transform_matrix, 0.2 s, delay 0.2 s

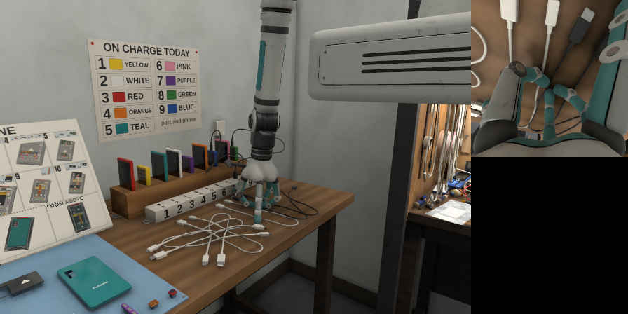R 499 -121 0, 7 3 -100, -56 -83 -6, 13, tips 0 -15 132, 113 -37 129, 9 12 133, -9 12 132, -113 -37 129. Base. Camera -31 560 354, 65 -72 -23, -74 -67 -1
matrix: 0.827 -0.558 0.066 0.499 -0.561 -0.828 0.026 -0.121 0.040 -0.058 -0.997 0.000; gripper: 0.013; thumb: 0.000 -0.015 0.132; index: 0.113 -0.037 0.129; middle: 0.009 0.012 0.133; ring: -0.009 0.012 0.132; little: -0.113 -0.037 0.129
base: 0.000 0.000 0.000

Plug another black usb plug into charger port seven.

matrix: 0.827 -0.559 0.065 0.498 -0.561 -0.827 0.024 -0.121 0.040 -0.056 -0.998 -0.002; gripper: 0.007; thumb: 0.000 -0.018 0.133; middle: 0.004 0.006 0.132; ring: -0.004 0.007 0.132
